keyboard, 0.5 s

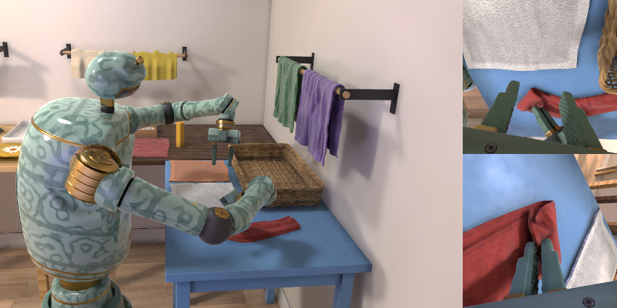R -17 684 1292, -64 70 33, -62 -72 32, 6. L -13 554 1498, -5 94 -34, 99 0 -17, 47. Base. Camera 715, 1 33 94, 100 -4 0

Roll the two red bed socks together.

R> d1 f2 i1 j1 z15
